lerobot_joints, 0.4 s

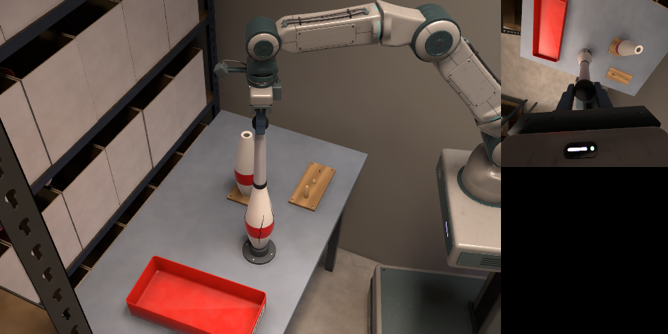R joints -4 36 10 60 -6 84 5, 656 104 497, 1 1 -100, 15 -99 0, 37. Torso joints 560. Base. Camera 531 1066 1325, 11 -70 -71, -99 -15 -1
{"j1.pos": -4.4, "j2.pos": 35.9, "j3.pos": 10.2, "j4.pos": 60.0, "j5.pos": -5.8, "j6.pos": 84.2, "j7.pos": 4.8, "grip.pos": 34, "t1.pos": 559.7, "forward.pos": 0.0, "left.pos": 0.0, "turn_left.pos": 0.0}

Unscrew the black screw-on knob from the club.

{"j1.pos": 0.5, "j2.pos": 37.4, "j3.pos": 20.0, "j4.pos": 59.7, "j5.pos": -12.2, "j6.pos": 85.1, "j7.pos": -43.7, "grip.pos": 25, "t1.pos": 559.4, "forward.pos": 0.1, "left.pos": 0.0, "turn_left.pos": 0.0}
